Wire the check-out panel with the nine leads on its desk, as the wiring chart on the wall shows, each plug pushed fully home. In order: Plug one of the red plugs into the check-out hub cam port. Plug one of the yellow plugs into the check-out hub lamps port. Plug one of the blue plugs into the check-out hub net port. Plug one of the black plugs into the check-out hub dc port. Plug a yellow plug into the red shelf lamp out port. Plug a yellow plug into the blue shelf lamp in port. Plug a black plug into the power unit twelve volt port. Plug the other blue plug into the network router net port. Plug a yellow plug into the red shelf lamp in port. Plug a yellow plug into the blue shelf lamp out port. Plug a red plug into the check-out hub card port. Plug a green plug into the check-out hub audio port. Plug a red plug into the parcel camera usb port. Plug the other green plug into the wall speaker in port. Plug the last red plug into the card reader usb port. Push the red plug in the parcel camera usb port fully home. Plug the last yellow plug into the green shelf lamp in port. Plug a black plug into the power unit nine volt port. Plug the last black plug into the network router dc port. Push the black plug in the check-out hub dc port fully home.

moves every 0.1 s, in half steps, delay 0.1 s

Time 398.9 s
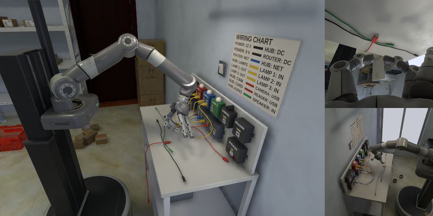C526 R513642468464587465564496423022t500476658i530624657m500522660r470624657e454533508

R494502497500534500500
R496516497502526500500
R496530498502516502500
R498532498500508502500
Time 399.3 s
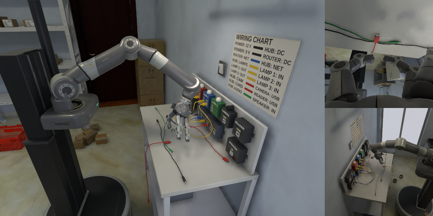C526 R512644467457587475543495410022t500476658i530624657m500522660r470624657e458536505

R500526500
R500516500
R500508500
hold
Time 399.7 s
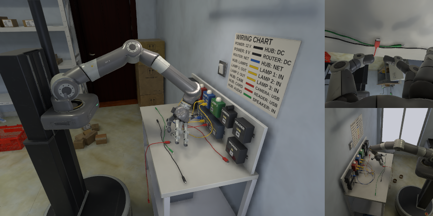C526 R512650467455586477540496408022t500476658i530624657m500522660r470624657e460540504

hold
R500500500
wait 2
R498500500500496500500
R498500500500490500500
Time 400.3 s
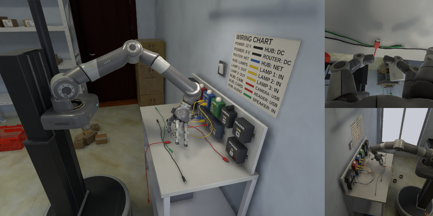C526 R512650467455586477540496408022t500476658i530624657m500522660r470624657e460540504

R498498500500482500500
R496498500500474500500
R494500503500468500500
R494500503500464498500
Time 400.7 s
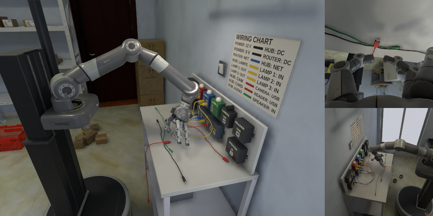C526 R511650467459586471552496414022t500476658i530624657m500522660r470624657e458538506

R494498503500464498500e473482527
R494498501500464500500
R494498501498462500500
R494498501498462500500
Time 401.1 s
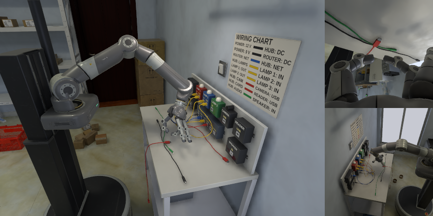C526 R510650467468587461573496432022t500476658i530624657m500522660r470624657e452534511

R492498501500464500500
R494498501500464500500
R494498499500462500500
R494498501500462500500
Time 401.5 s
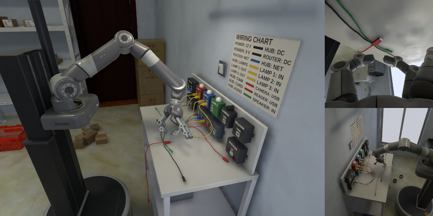C526 R509650467481587454589496455022t500476658i530624657m500522660r470624657e446529514

R494498501500464498500
R494498501500464498500
R494498499500464500500
R492500499500464500500
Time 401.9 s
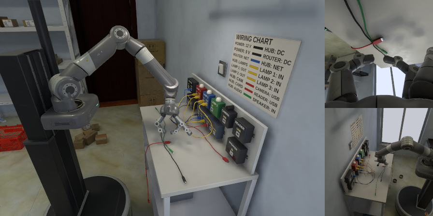C526 R508649467495587450598496483022t500476658i530624657m500522660r470624657e440522516

R494500499500464500500
R494498499498464500500
R494498499500464500500
R494498499500464500500
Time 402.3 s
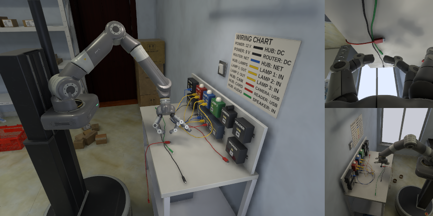C526 R507649467509587451599496511022t500476658i530624657m500522660r470624657e435517516

R494498499500464498500
R494498499500462498500
R494498497500462500500
R494498497500464500500
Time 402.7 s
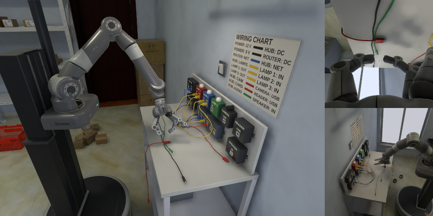C526 R506649467523586455592496539022t500476658i530624657m500522660r470624657e431512515

R494500499500464500500
R494500499500464500500
R494498497500464500500
R496498497500464500500
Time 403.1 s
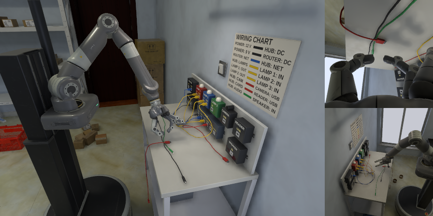C526 R505649467534586463578496563022t500476658i530624657m500522660r470624657e428508512

R496498497500464500500
R493500495500464500500
R496500497502464500500
R496498498502464500500
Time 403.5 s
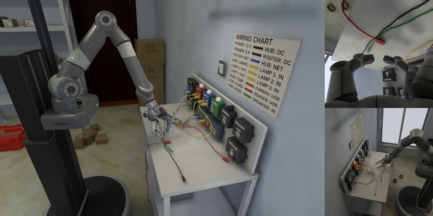C526 R504648467543587474557496582022t500476658i530624657m500522660r470624657e427506510

R496498497500464500500
R495500495500462500500
R496500497500462500500
R496498497502464500500
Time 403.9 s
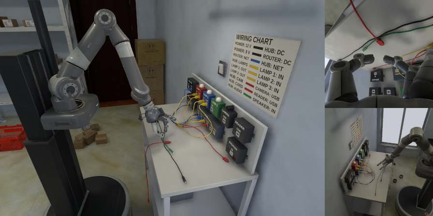C526 R504648466549587488531496595022t500476658i530624657m500522660r470624657e429504506

R496498498502464500500
R496500497500464500500
R498500496500464500500
R498498496502464500500
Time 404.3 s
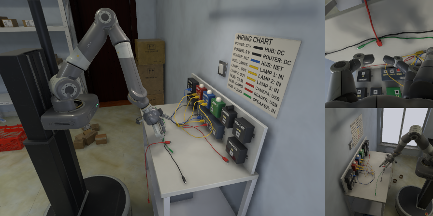C526 R503648466550587502503496600022t500476658i530624657m500522660r470624657e432503500

R498498496502464500500
R498500496500464500500
R498504496500470500500
R498510498500476500500
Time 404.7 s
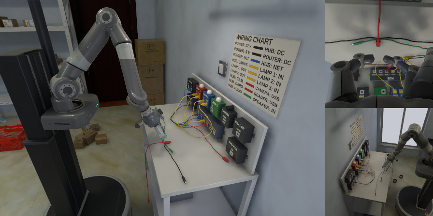C526 R502648466548586516476496597022t500476658i530624657m500522660r470624657e436503494

R498518498500486502500
R500522500
R500518500502500500500
R500510500
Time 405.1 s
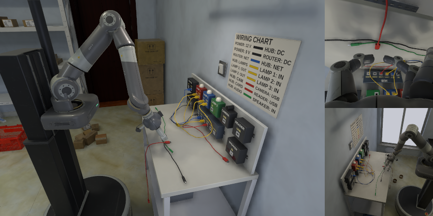C526 R502651466545587521464496593022t500476658i530624657m500522660r470624657e441506492

hold
R500500500
hold
hold
R502504500498500504500
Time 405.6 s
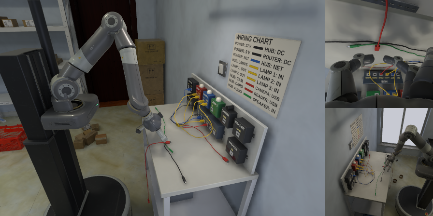C526 R502653466545586522465495593022t500476658i530624657m500522660r470624657e442508492

R506508503495498509500
R513514505492498513500
R517518506490496517500
R519522506489496522500e510520519
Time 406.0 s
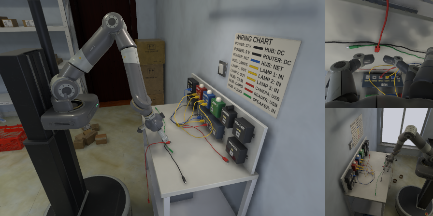C526 R503654466540590519464496593022t500476658i530624657m500522660r470624657e443508494

R521524506487496524500e515528526
R521522506489496522500e516532528
R517520504490498517500e513532527
R508524501493498511500
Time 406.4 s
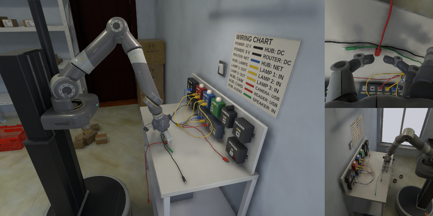C526 R507660467524596512461498592022t500476658i530624657m500522660r470624657e446514498

R502526502497498506500
R500522502
R500516502
R500510500
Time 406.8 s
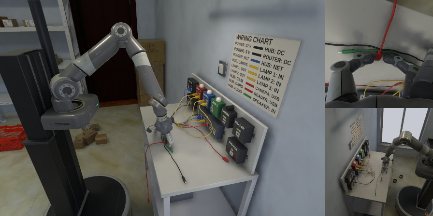C526 R508665468518598509460499592022t500476658i530624657m500522660r470624657e449520501

R500508498
hold
hold
Rt500503501m500497501
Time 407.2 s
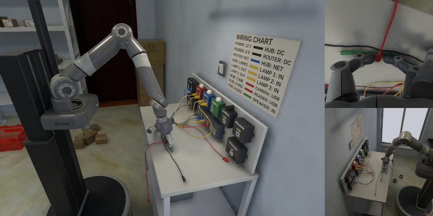C526 R508666468518598510460498592022t500477657i530625656m500522659r470624657e450520501

Rt500504501m500496501
Rm500496501
Rt500503501m500496501
Rt500498501m500500501
Rt500503498i500496503m500492496r500497503
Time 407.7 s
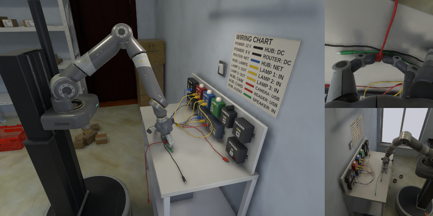C526 R508666468518598510460498592015t500480657i530625656m500518660r470624657e450520501

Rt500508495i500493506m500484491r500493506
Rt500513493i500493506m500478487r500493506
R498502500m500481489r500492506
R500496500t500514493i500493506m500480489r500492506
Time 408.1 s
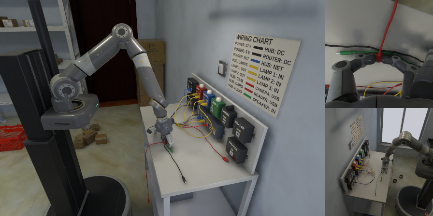C526 R508666468518598510460498592011t500481656i530624657m500515658r470619662e450520500

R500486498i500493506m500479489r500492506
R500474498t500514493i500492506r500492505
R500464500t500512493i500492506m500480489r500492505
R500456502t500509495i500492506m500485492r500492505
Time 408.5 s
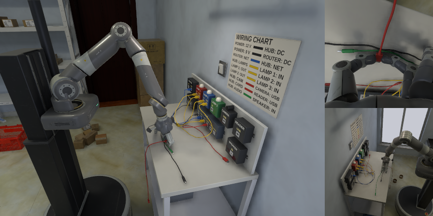C526 R508664467518598510460498592011t500481657i530619662m500515659r470611668e448518500

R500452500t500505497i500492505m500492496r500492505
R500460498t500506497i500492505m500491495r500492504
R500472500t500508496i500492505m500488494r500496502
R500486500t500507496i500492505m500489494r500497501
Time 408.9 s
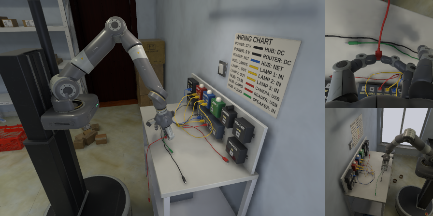C526 R508653467519598509460499592009t500482657i530607670m500514659r470600674e442512501

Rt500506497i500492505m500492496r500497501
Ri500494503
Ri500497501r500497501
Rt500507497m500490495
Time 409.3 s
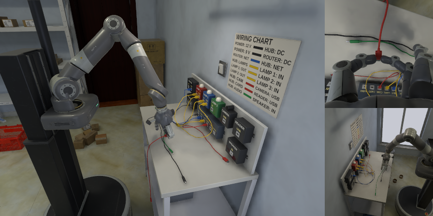C526 R508652467518598509460499592010t500482657i530599675m500515659r470596676e441511501

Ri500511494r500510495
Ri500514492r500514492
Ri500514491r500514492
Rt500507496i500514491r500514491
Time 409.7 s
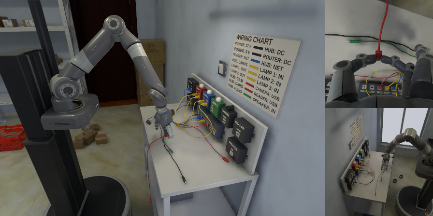C526 R508652468518598509460499592009t500482658i530606671m500515660r470602673e441511501

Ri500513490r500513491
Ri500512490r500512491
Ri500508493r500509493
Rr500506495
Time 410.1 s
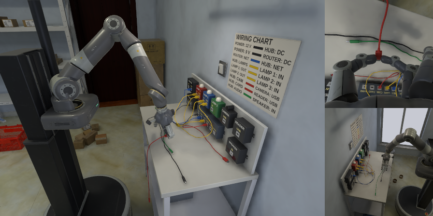C526 R508652468518598509460499592009t500482658i530621660m500515660r470618662e441511501

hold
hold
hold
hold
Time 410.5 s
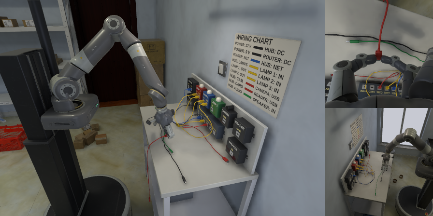C526 R508652468518598509460499592009t500482658i530626656m500515660r470624657e441511501

hold
hold
hold
R513492505
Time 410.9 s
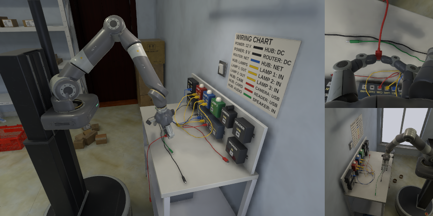C526 R508652468518598509460499592009t500482658i530626656m500515660r470624657e441511501

R525486509500502500500
R542478515502504500500
R559474521502504500500
R576478527502504502500
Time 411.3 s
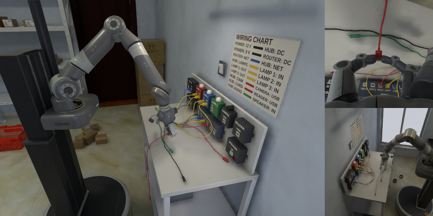C526 R513649469519598510462498592009t500482658i530626656m500515660r470624657e441512501

R586486532502506502500
R593492533502506500500
R593498533504506500500
R593508533504508500500
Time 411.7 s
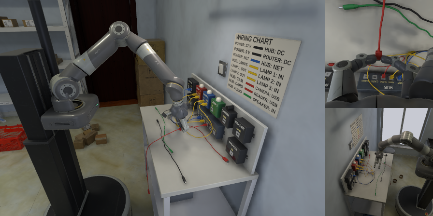C526 R532645476518598510465497594009t500482658i530626656m500515660r470624657e447519503

R591518533504506500500
R582528530502504500500
R573534523502504498500
R561532519
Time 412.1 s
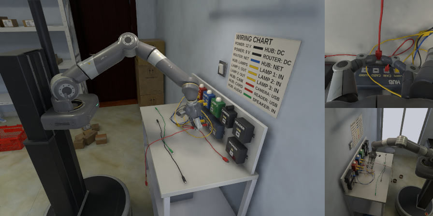C526 R551649483517598511470494595009t500482658i530626656m500515660r470624657e457533502

R550522512502502498500
R537512508
R525508505
R514504502
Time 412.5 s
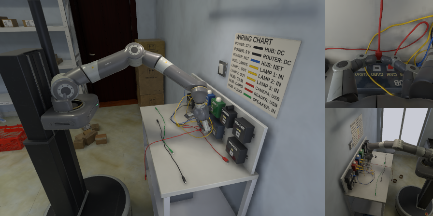C526 R562654486517598512472494596009t500482658i530626656m500515660r470624657e464544499

R506502501
R502500502
hold
hold
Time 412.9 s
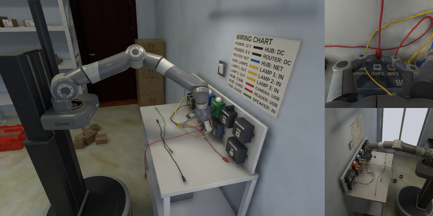C526 R564655487518598512472494596009t500482658i530626656m500515660r470624657e465546498

R500500500
hold
hold
hold
R489492495500500498500
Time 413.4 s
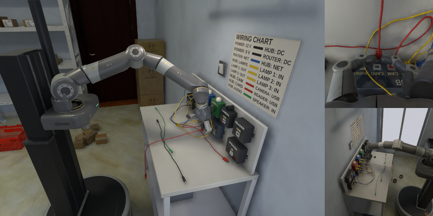C526 R565655487518598512472494596009t500482658i530626656m500515660r470624657e465546498

R475482491500502496500
R458466487501504494500
R445454482501506492500
R431446478501506488500
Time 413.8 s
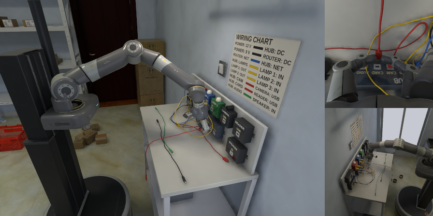C526 R559651485521597512473494596009t500482658i530626656m500515660r470624657e460538501

R422440475501506488500
R424434471501504488500
R431430464503498488500
R443424461505494487500
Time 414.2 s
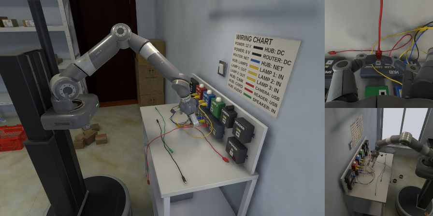C526 R544638480532594512476496597009t500482658i530626656m500515660r470624657e446518503

R452418455505490487500e443426459
R456416457506486487500e444432452
R458416457506484487500
R460416454506486487500
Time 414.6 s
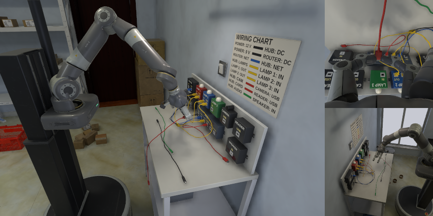C526 R532620471541589518469495595009t500482658i530626656m500515660r470624657e432500494

R460416452506486487500
R460416454506486487500
R460414454506486487500
R460414454506486485500
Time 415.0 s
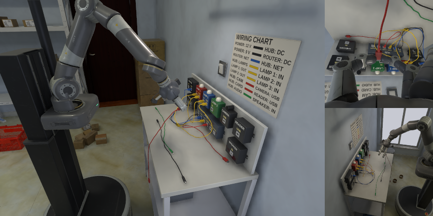C526 R523602461548583527458495591009t500482658i530626656m500515660r470624657e418488480

R460414452508486485500
R460414452508486487500
R462414452506484487500
R466414450508484487500
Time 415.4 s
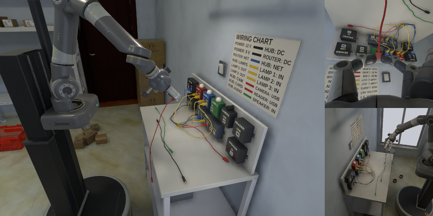C526 R514583452554576537448495585009t500482658i530626656m500515660r470624657e401480466

R469414447510484487500
R473416443511482489500
R477416440511482489500
R479416440511482489500
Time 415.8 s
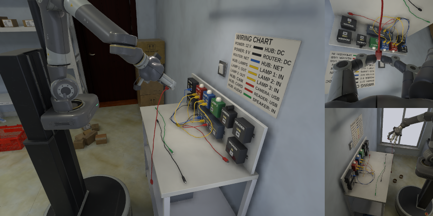C526 R507564441556567548438496578009t500482658i530626656m500515660r470624657e393479458

R477416440511482489500
R477416440513482488500
R477418444513482488500
R482422452511484491500
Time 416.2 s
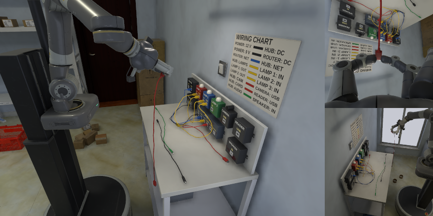C526 R501545428555558560428496569009t500482658i530626656m500515660r470624657e399480457

R485426462509486493500
R489436473505490495500
R494444483504494498500
R499444492502496498500
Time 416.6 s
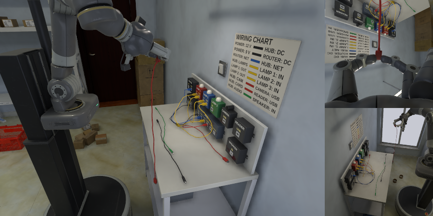C526 R497529420552551568422496562009t500482658i530626656m500515660r470624657e406482453

R502442498
R500440500
R498442500
R502444500
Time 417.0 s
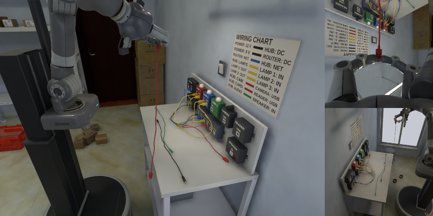C526 R497517419551551569421497561009t500482658i530626656m500515660r470624657e405482452

R506448501
R510462503
R512476503
R514486502
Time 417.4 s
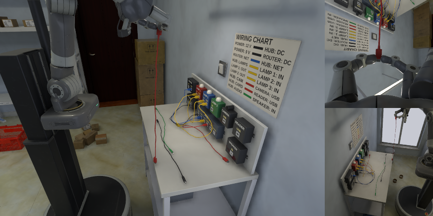C526 R498506419551551569421497561009t500482658i530626656m500515660r470624657e405482450

R515492504
R515496504
R515498504
R516500502502500500500
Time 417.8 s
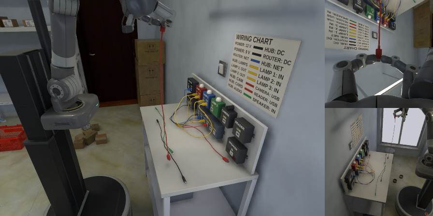C526 R501504420551551570420497560009t500482658i530626656m500515660r470624657e407483450

R517502504
R515502504
R515500504
R514500502
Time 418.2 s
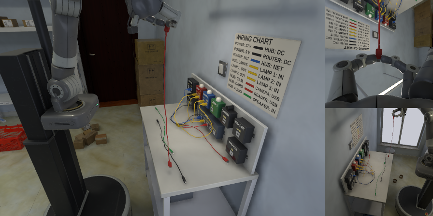C526 R505504421551550570420496560009t500482658i530626656m500515660r470624657e410483449

R516502502
R514502502
R513502505e515504504
R508500503
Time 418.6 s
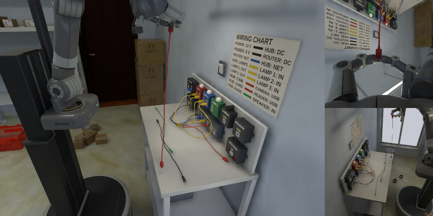C526 R508504421551550570420496560009t500482658i530626656m500515660r470624657e412484449

hold
hold
hold
hold
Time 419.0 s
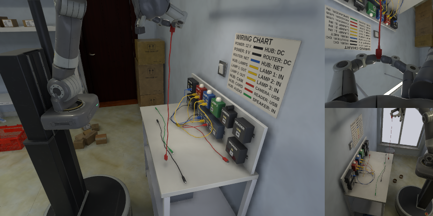C526 R509504422551550570420496560009t500482658i530626656m500515660r470624657e413485449

hold
hold
hold
hold
